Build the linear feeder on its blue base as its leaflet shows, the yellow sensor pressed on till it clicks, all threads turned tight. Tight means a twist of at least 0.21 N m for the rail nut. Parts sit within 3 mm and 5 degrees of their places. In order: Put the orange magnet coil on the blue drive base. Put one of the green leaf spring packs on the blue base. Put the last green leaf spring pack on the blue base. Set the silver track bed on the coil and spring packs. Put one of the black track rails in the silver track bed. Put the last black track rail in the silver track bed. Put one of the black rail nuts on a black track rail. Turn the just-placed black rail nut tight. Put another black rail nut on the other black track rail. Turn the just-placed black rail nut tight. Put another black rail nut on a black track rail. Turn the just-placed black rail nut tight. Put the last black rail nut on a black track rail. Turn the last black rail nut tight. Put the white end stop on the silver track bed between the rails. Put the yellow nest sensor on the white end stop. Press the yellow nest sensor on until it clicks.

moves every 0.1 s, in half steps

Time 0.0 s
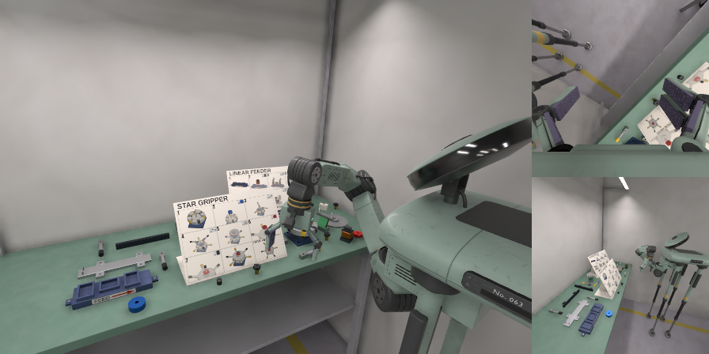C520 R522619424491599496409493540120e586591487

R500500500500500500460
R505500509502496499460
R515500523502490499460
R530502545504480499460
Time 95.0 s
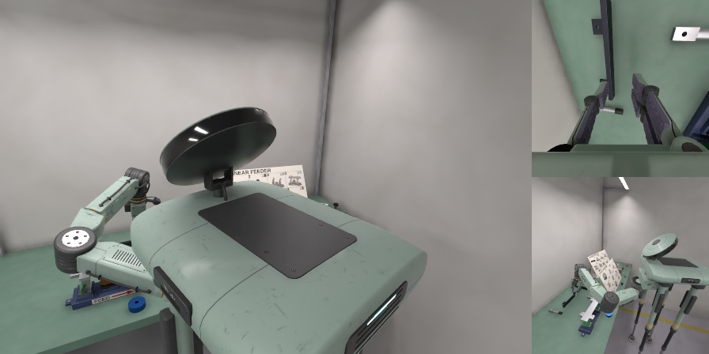C520 R372653514485597516544521413038e378612412

R511540595468502468500e519504655
R510532570476500476500e525498618
R506520542486500488500
R501510518494500495500
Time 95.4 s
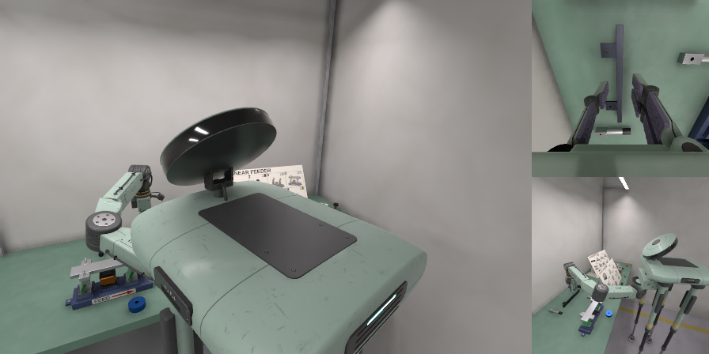C520 R374659527500600500545500411038e382613438

hold
hold
R500500500
hold
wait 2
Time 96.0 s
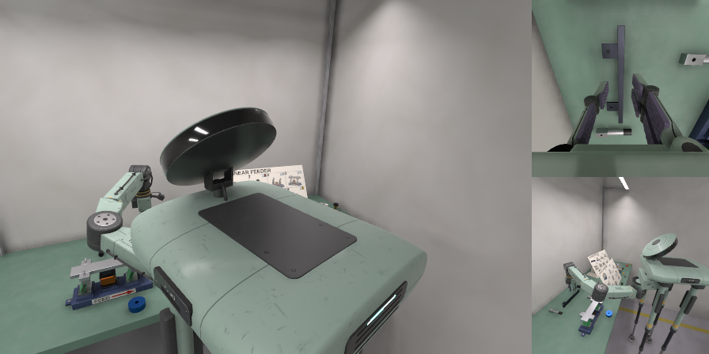C520 R374659528500600500545500411038e382614439

R500510500500500500496
R500522500500500500490
R502538499
R502548499500500500489
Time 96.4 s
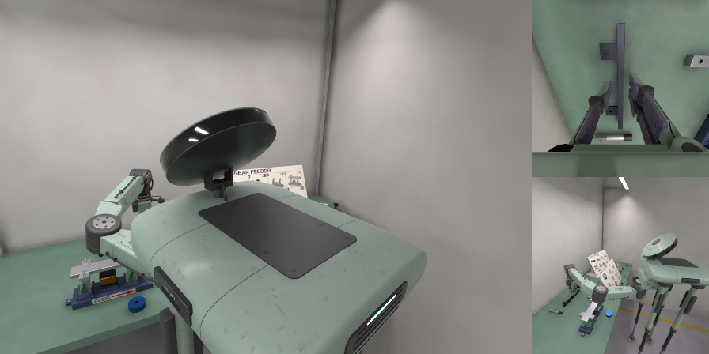C520 R374664528500600500545500411028e381616438

R502550499
R500542500
R500528500
R500516500e499500498
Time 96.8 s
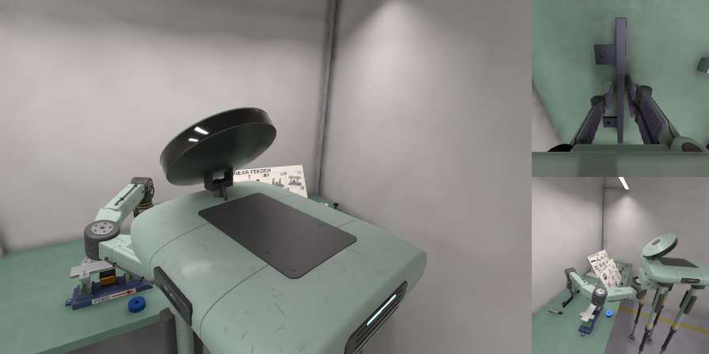C520 R374673528500600500546500411024e380621438

hold
hold
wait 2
R500500500500500500476
hold
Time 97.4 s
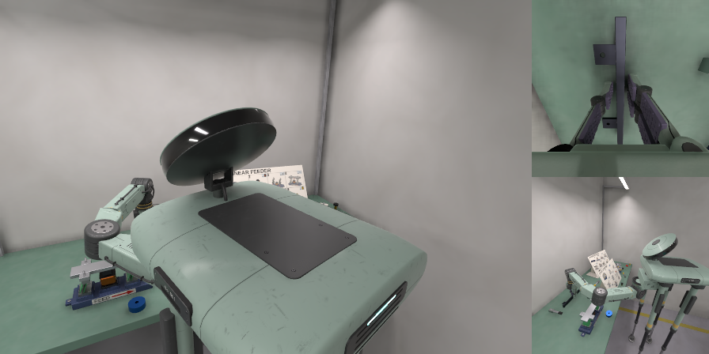C520 R374673528500600500546500411024e380620438

hold
hold
hold
hold
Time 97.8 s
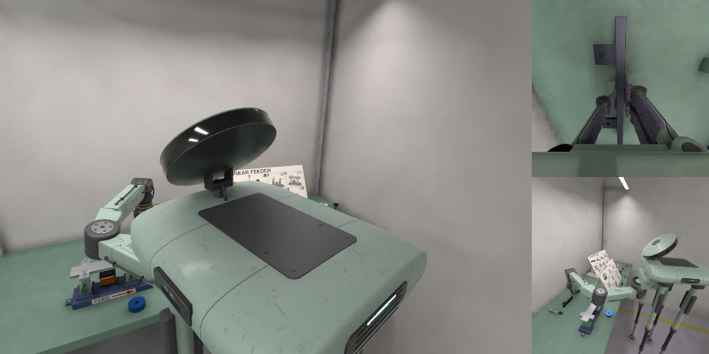C520 R374673528500600500546500411012e380620438

hold
hold
R500492500
R499482496
R495460485506500505500
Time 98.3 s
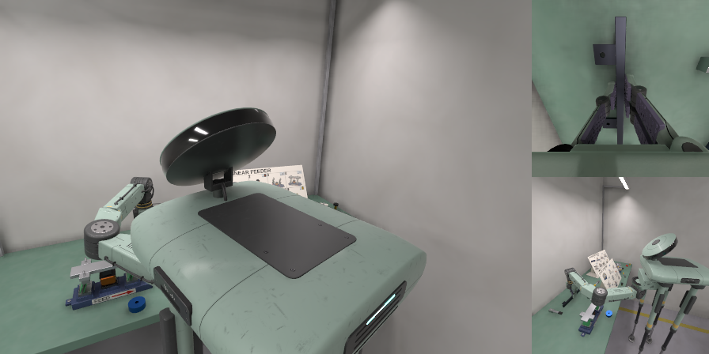C520 R374672527500600500545500411012e380620437

R495440468512500511500
R494422445523500522500
R493420427529500529500e494454366
R497424411530500531500e504458353
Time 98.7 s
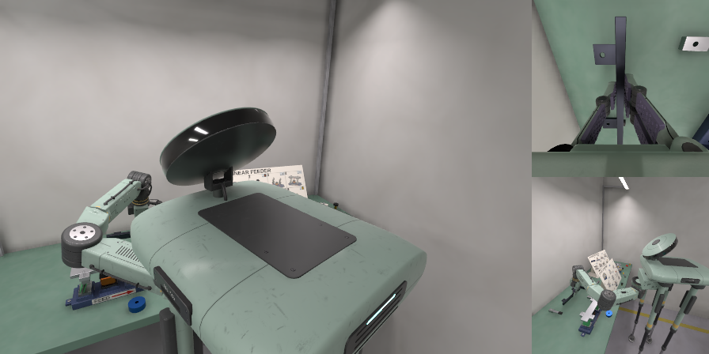C520 R373657515483597518543524413012e378612418

R503430403525500528500e516466356
R507436398514498521500e523474372
R511440395503498512500e527478394
R513444396495498504500e531480414
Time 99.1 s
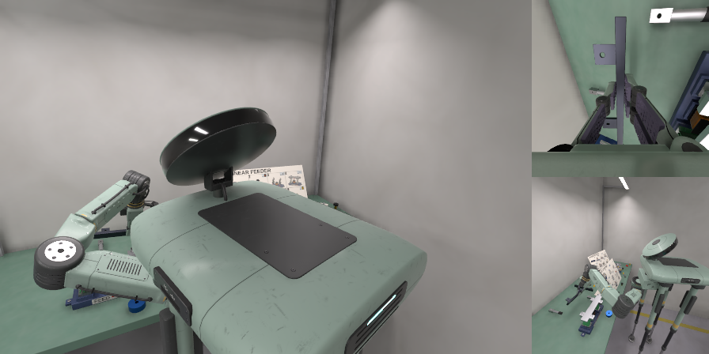C520 R374644493471592527540538416012e382607391

R514446392489498499500e533482421
R513450390481500487500e530484439
R511458390474500474500e523488458
R510472393469500465500e516494470
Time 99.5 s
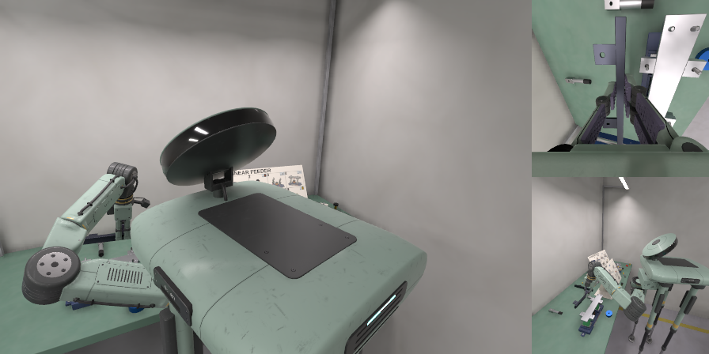C520 R377635470482597514544520412012e388604376

R508488402470500463500e509500481
R504502428477500471500e506506484
R501510454487500483500e502510487
R501512481e500508492
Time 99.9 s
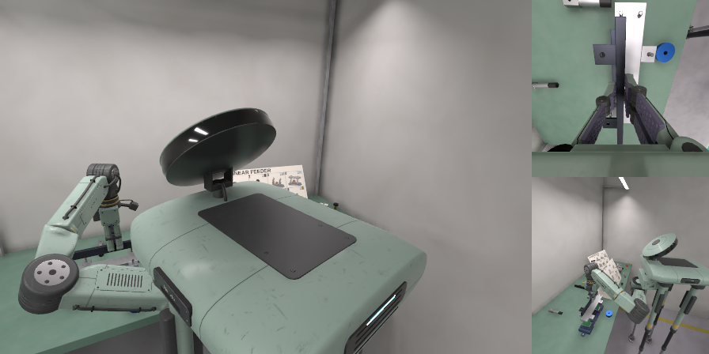C520 R378636457499600501546501411012e390606372

R500510494e499504496
R500506500e500502500
R500504500e500502500
hold
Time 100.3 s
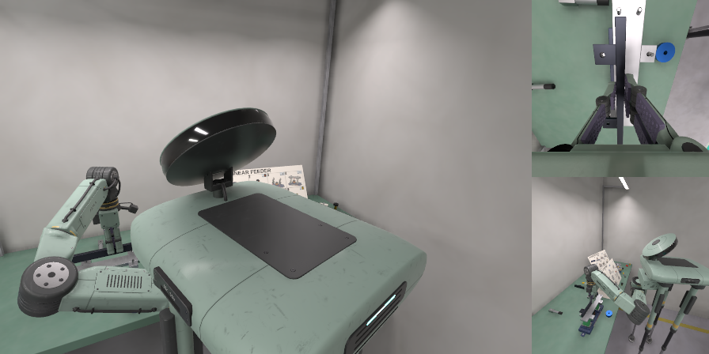C520 R378639456500600500546500411012e390607371

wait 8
R500496500
hold
R498498501
R498500501499500502500
R500502500
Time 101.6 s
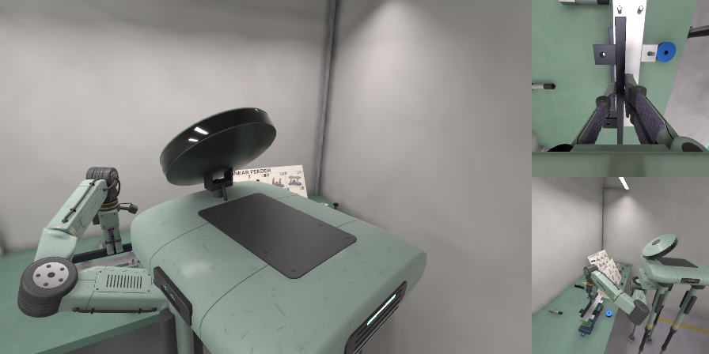C520 R378639456500600500546500411012e390607371

R502504499
R500506500
R500506500
R500504500
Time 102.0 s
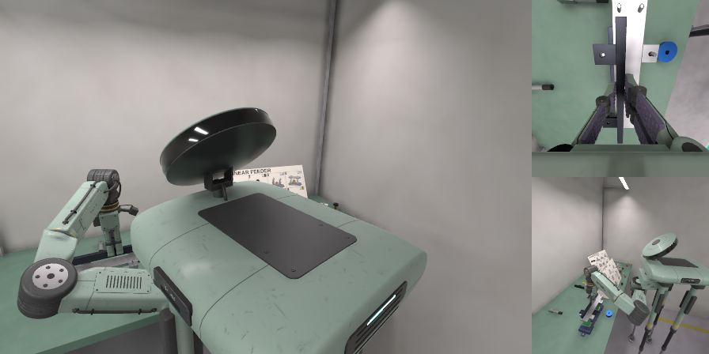C520 R378641456500600500545500411012e389608371

R500502500
R500500500
hold
hold
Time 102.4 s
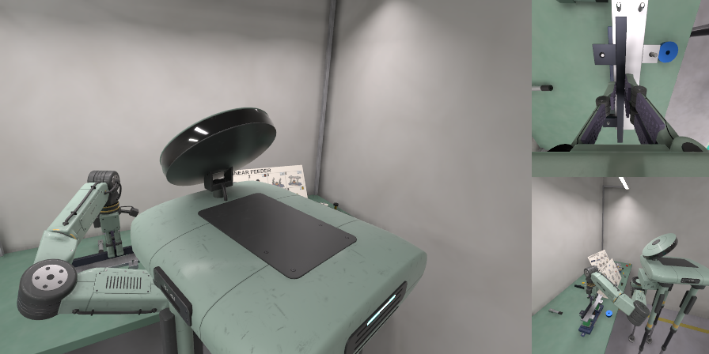C520 R378642456500600500545500411012e389608371

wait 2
R498496501
R499498502
R499502502
R499506502
R499508502
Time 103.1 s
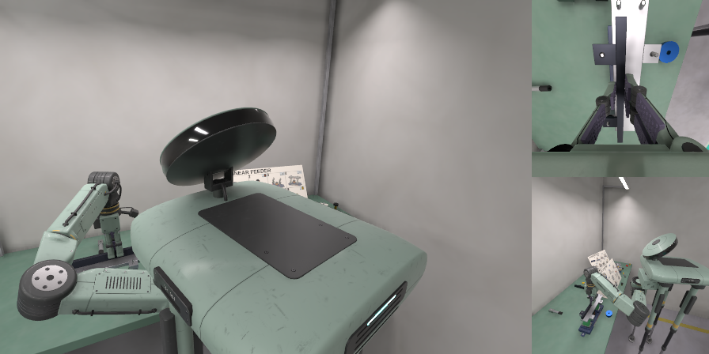C520 R378643456500600499546500411012e389609371

R499508502
R501504502
R501502502
hold
hold
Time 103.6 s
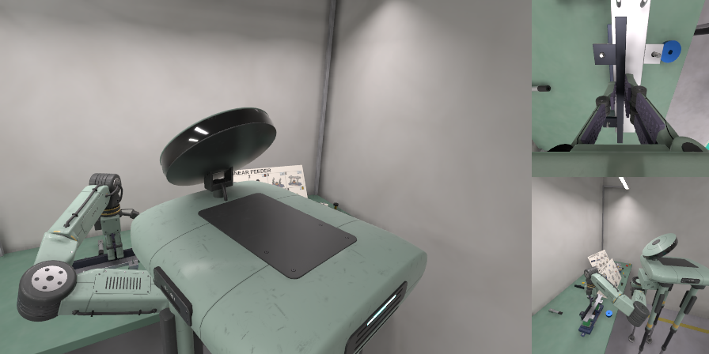C520 R378644456498600499546500411012e389609371

R501502502501500498514
hold
hold
R500500500
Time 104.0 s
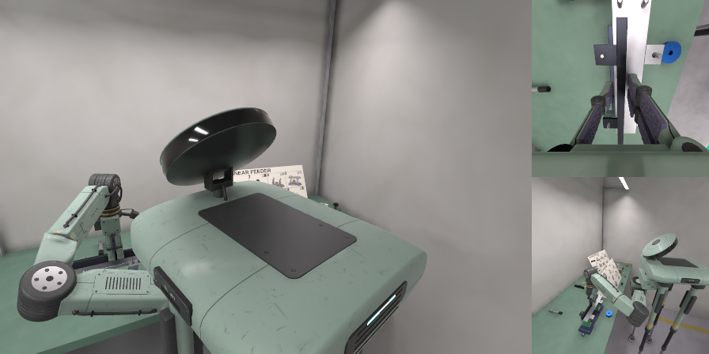C520 R378645456499600499546500411026e389610371

hold
hold
R500494500
R501486502502500499512
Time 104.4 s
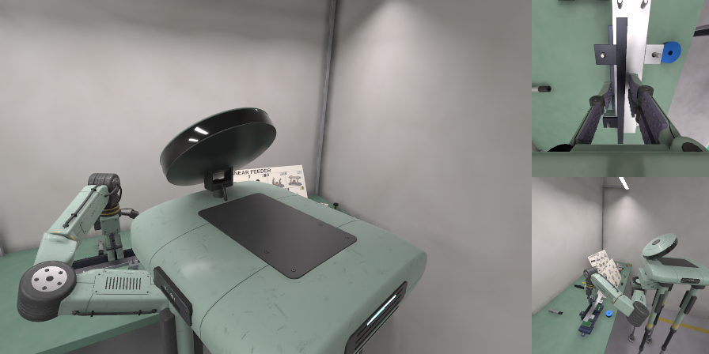C520 R377644456500600500546500411026e389610371

R497466511504502505500
R494448523505504511500e505470515
R490434543511512524500e506462521
R487428562518520534500e504466526
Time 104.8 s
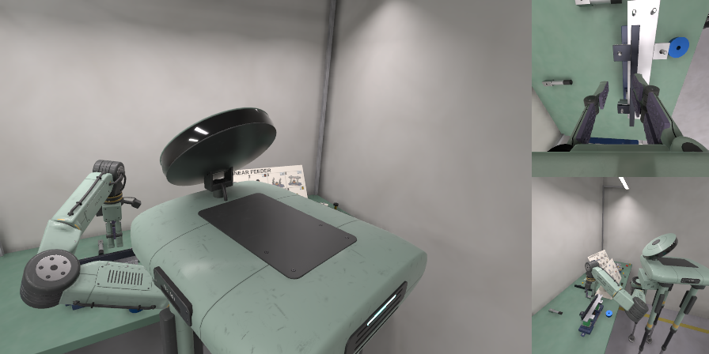C520 R376632463488599507539511409038e390604374

R488436581520532538500e496476535
R492448592517542537500e488486543
R501466602509550529500e480492560
R509480608500556523500e477494576
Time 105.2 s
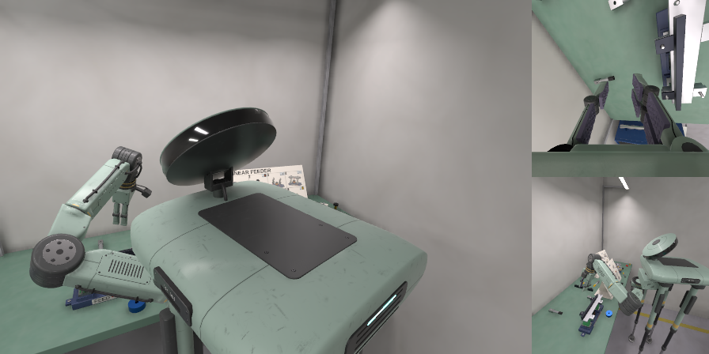C520 R375622483470593523504525403038e387600384

R518498609494558516500e478498582
R526510607493560512500e479504585
R533520605491560513500e481510585
R540530601491558513500e485512582
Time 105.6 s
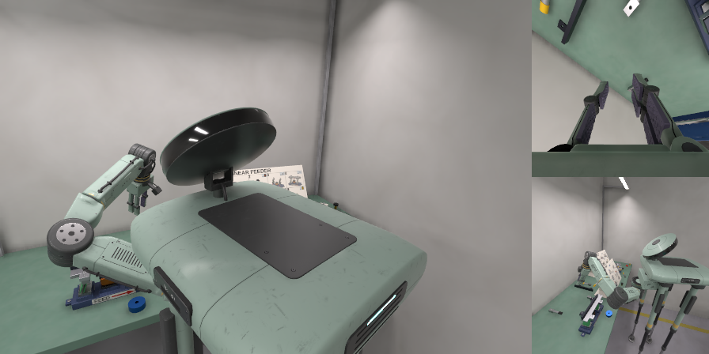C520 R381624506473591530461518410038e383600402

R547540597491556513500e488518579
R551548589493554511500e491520576
R555558580487552506500e494524577
R559566572481550499500e498526586
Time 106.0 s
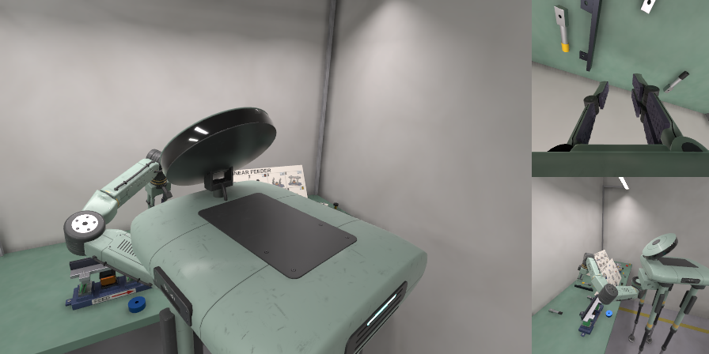C520 R392635524479593531429507430038e381604419

R561576559471544492500e506528596
R562582546462540484500e512530605
R558584533459532483500e517534599
R552578520464524484500e519532584
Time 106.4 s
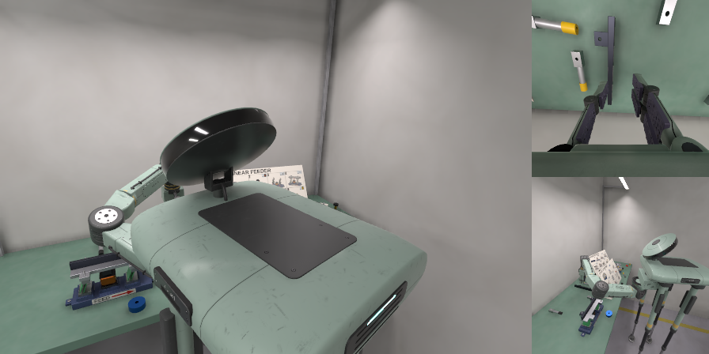C520 R405652533495600509413500451038e384610440

R536558510476516488500
R522536504488510493500
R511518501
hold
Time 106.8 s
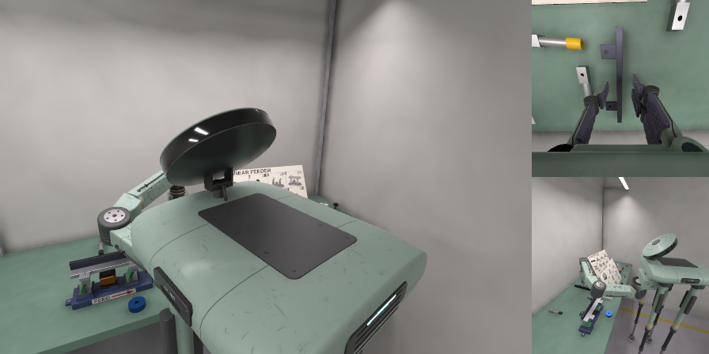C520 R409659533500600500410500456038e386615448

hold
hold
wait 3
R501510502498500501496
R501522502498500501490
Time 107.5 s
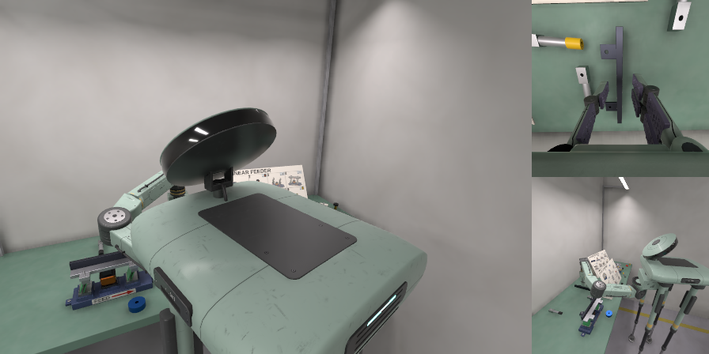C520 R409660534500600499410499456036e386615448

R501538502500498500500
R501548502502498499491
R501548502
R501540502e496514499
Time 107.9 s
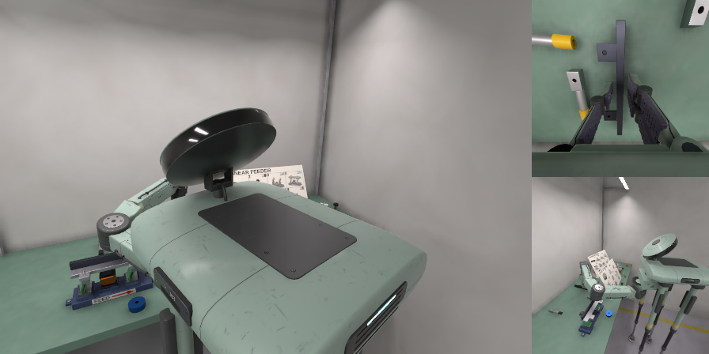C520 R409669534500600500410500456024e384620448

R500526500
R499514498
R500506500
hold
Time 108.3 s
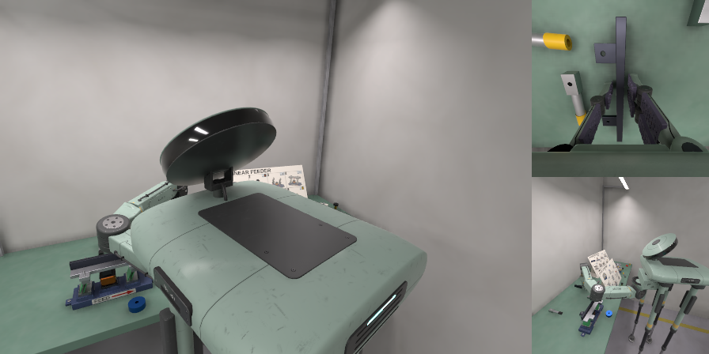C520 R409672534500600500410500455024e384621448

hold
hold
R500500500500500500476
hold
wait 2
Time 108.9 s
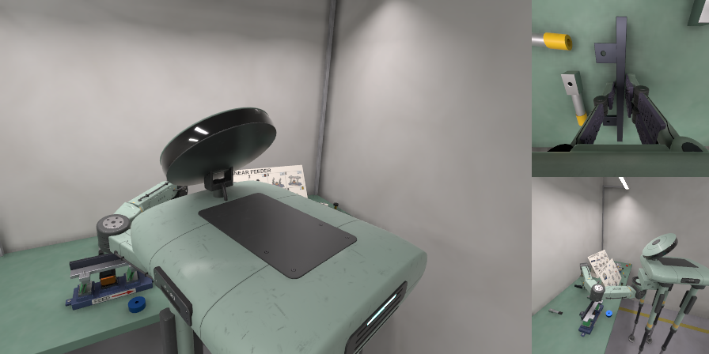C520 R409672534500600500410500455013e384621448

hold
hold
hold
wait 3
R500492500
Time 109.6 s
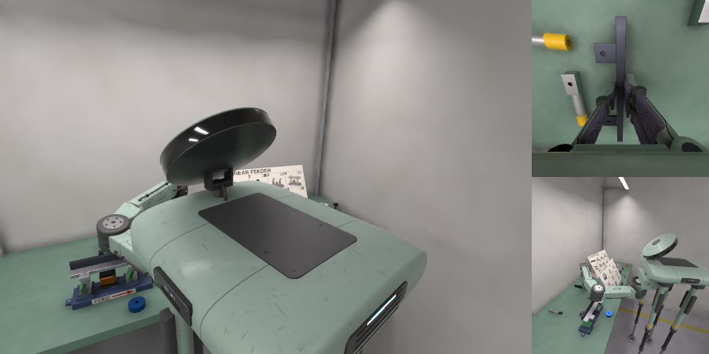C520 R409672534500600500410500456012e384621448

R498482499
R488460495505502503500
R477440486512506507500
R459422475524512516500e485462434
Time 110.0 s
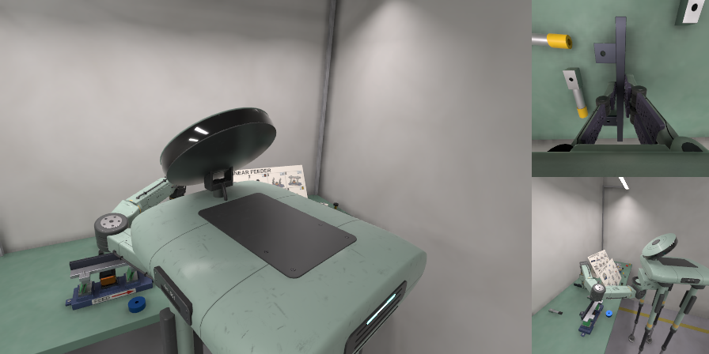C520 R407665533498600504410500457012e383619445

R446414464532518524500e480460406
R438410454534526530500e479466387
R439416443528534531500e484476384
R443422434515540531500e492480396
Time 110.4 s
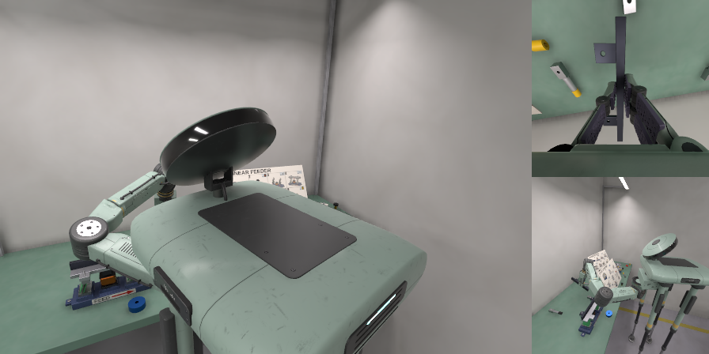C520 R396650525483595525405491471012e379612423

R448430424500544527500e500482410
R456434415489546526500e505484419
R464442406482548524500e507488425
R470448400478552523500e509492424
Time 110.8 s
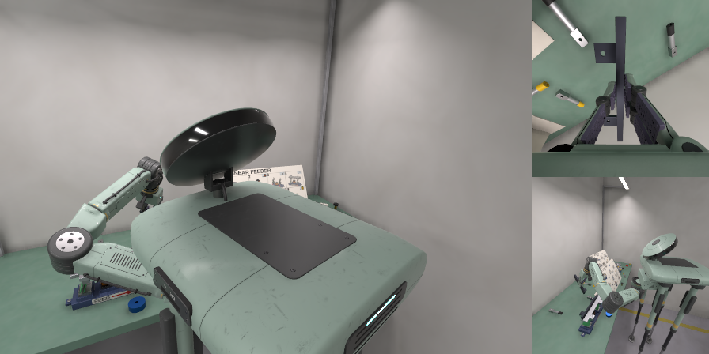C520 R386636509475591532404472504012e379609404

R477456394475554520500e511496426
R482464391474552518500e513504425
R485470388472552517500e518502422
R487478385470552511500e531488414
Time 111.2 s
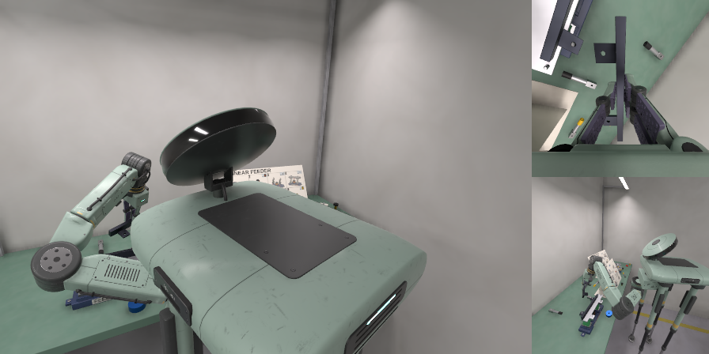C520 R381628486472592526419463546012e382609388

R484486384470550503500e542478408
R481500387470544490500e541484421
R476514390467540479500e538486437
R471526402471534471500e533486450
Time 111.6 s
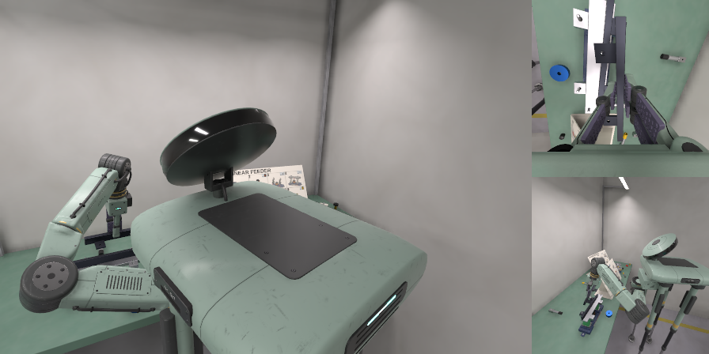C520 R377627462480597513442477578012e390606370

R470532419476526469500e525490465
R477532444485514477500e511504480
R485526469492506488500e500514487
R492518486e498514492
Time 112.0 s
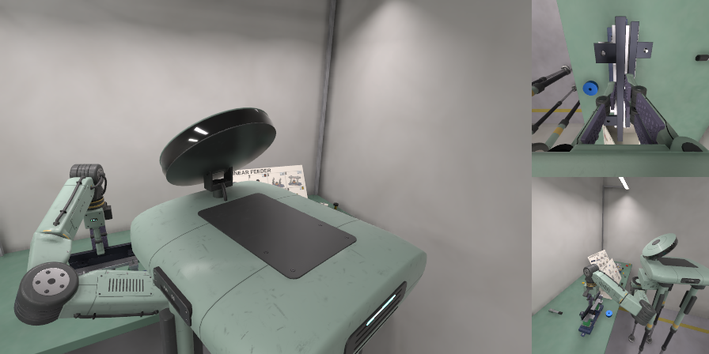C520 R371634446499600500454499589012e393607365

R499512496e499508496
R502506499e499504498
R500502500e499502498
R500500500501500498500e500502500
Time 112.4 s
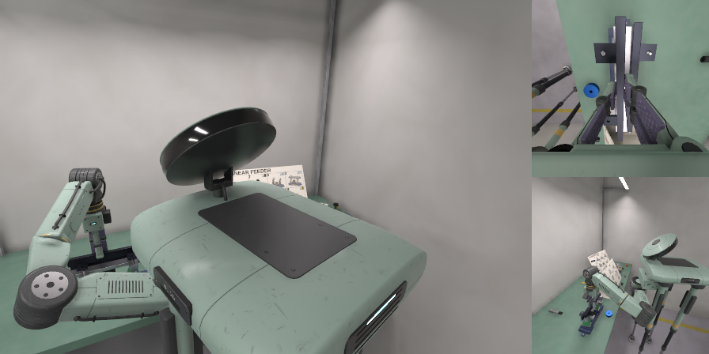C520 R371637446499600500454500589012e393608364

R500498500
hold
hold
hold
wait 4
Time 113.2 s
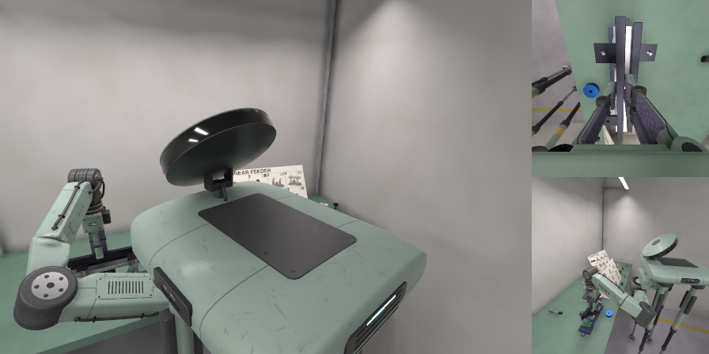C520 R371637446500600500454500589012e393608364

Re504492499
R502498499e510484497
R502500499e513480494
R502500501e512482497
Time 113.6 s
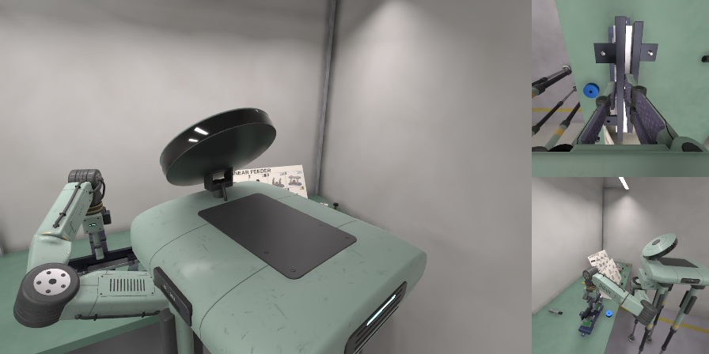C520 R371638446500600500454500589012e395606363

R502502501e505492496
R502504499e501500498
R499506498e501502498
R500506500e499504498
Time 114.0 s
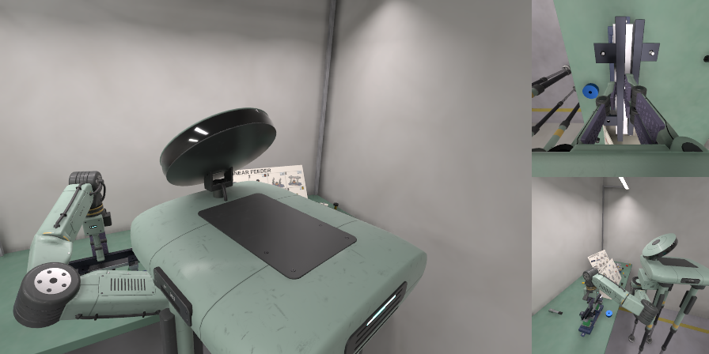C520 R371639446500600500454500589012e396605363

R500504500e499504498
R500502500e499502498
R500500500501500498500
hold
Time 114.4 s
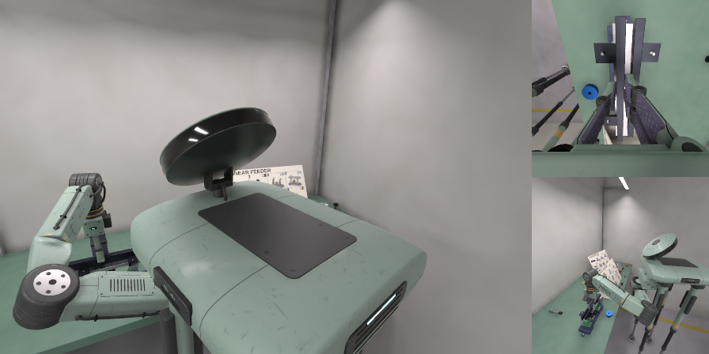C520 R371641446501600500454500589012e395606363

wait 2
R502496499
R501498498
R501502498
R501506498
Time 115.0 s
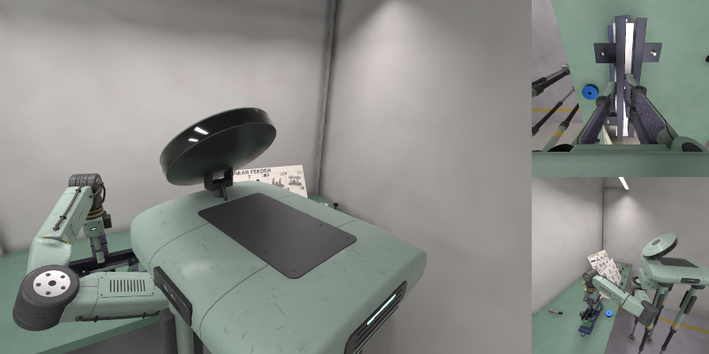C520 R371641446501600501454500589012e395606362

R502508499
R500506500
R500504500
hold
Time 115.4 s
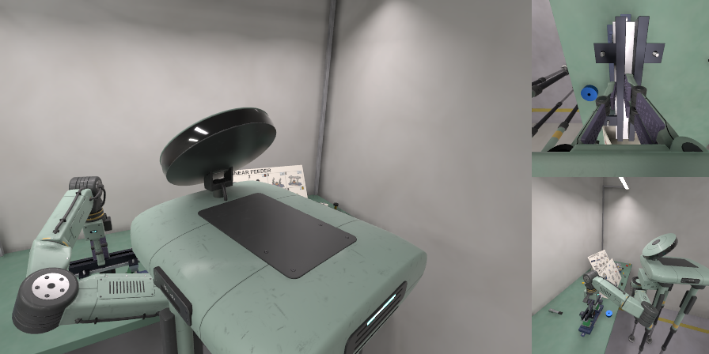C520 R371643446501600501454500589012e395607362

hold
hold
R502502499500500500510
R502502499500500500503
hold
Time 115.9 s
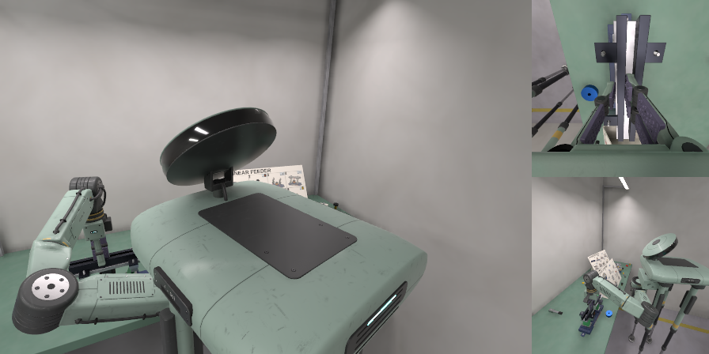C520 R371643445501600501454500589015e395608362

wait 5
R500498500
R500492500
R506480498501498502500
R516468497502494506538e517476493
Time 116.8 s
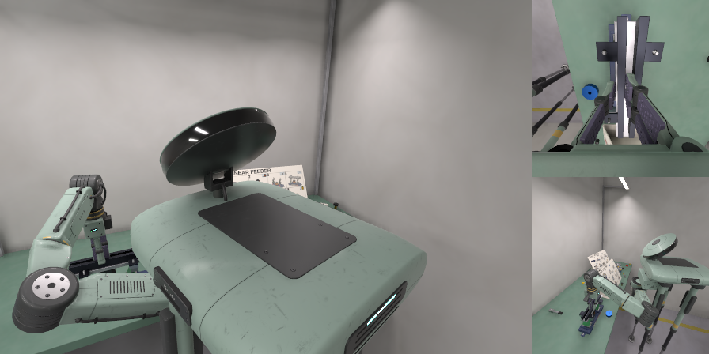C520 R372641445500600501453499588016e395607362

R538460495505484511500e534466480
R561458494507472517500e536474473
R583470498508460514500e528488475
R595484505508454506500e511498488
